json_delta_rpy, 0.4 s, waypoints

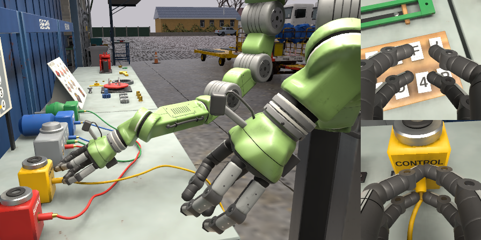R 744 35 65, 88 0 -47, -1 -100 -1, 0, tips 18 0 146, 18 8 148, -18 9 146, -18 -9 146. L 494 480 199, 62 -16 -77, -25 -97 0, 16, tips 18 16 147, 18 -16 147, -18 -16 147, -18 16 146. Base. Camera 596 829 427, -20 -94 -28, -98 21 -1

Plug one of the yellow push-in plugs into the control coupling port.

{"right": {"position": {"x": 0.9, "y": -0.9, "z": 0.1}, "rotation": {"roll": 0.0, "pitch": -0.2, "yaw": -0.1}, "thumb": {"thumb_x": 0.0, "thumb_y": 40.7, "thumb_z": -37.8}, "index": {"index_x": 0.0, "index_y": -55.9, "index_z": -61.8}, "middle": {"middle_x": 0.0, "middle_y": -52.9, "middle_z": -54.8}, "ring": {"ring_x": 0.0, "ring_y": 52.8, "ring_z": -53.7}}, "left": {"position": {"x": 0.3, "y": -0.3, "z": 0.0}, "rotation": {"roll": 0.1, "pitch": 0.0, "yaw": 0.0}, "thumb": {"thumb_x": 0.0, "thumb_y": -0.2, "thumb_z": 0.2}, "index": {"index_x": 0.0, "index_y": -0.3, "index_z": 0.2}, "middle": {"middle_x": 0.0, "middle_y": 0.1, "middle_z": -0.2}, "ring": {"ring_x": 0.0, "ring_y": -0.1, "ring_z": 0.0}}, "base": {"forward": 0.1, "left": 0.0, "turn_left": 0.0}}
